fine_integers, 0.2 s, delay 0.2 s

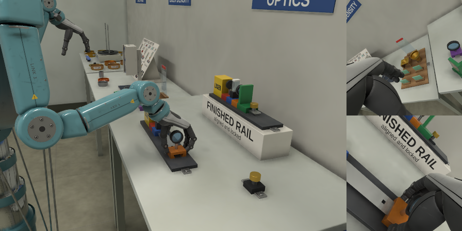R 385 -418 34, 0 1 -100, 87 -50 0, 46, tips 15 16 124, 21 77 125, 4 77 125. L 453 201 260, 0 0 -100, -100 0 0, 96, tips 15 12 123, 21 -106 124, 4 -106 125. Base. Camera -260 -945 466, 71 60 -36, 65 -76 1
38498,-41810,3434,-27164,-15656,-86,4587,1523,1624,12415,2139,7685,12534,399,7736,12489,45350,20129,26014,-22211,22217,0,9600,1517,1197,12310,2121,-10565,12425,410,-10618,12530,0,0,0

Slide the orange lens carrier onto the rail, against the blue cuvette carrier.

41249,-37153,3514,-27161,-15658,-80,3108,1709,3804,12011,2034,6319,12228,413,6979,12308,45347,20129,26017,-22210,22217,-3,9600,1516,1197,12310,2121,-10565,12425,410,-10618,12530,1,3,0
